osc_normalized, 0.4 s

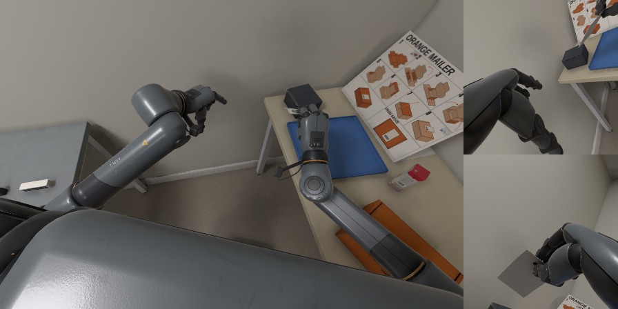R 533 -107 243, 91 12 -41, 40 6 91, 0, tips 17 41 122, 24 54 124, 6 52 124, -14 43 57. L 499 162 215, 25 -9 -96, -90 34 -27, 71, tips 17 13 122, 29 -105 124, 6 -44 75, -13 -40 66. Base. Camera 115 14 671, 49 10 -87, 21 -98 0

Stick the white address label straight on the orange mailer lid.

[0.000, 0.000, 0.000, 0.000, 0.000, 0.000, 1.00, 0.000, 0.000, 0.000, 0.000, 0.000, 0.000, 0.000, 0.000, 0.000, 0.000, 0.000, 0.000, 0.004, -0.006, -0.002, 0.000, 0.000, 0.000, -0.47, 0.000, 0.000, 0.000, 0.000, 0.000, 0.000, 0.000, 0.000, 0.000, 0.000, 0.000, 0.000, -0.115, 0.014, -0.405]
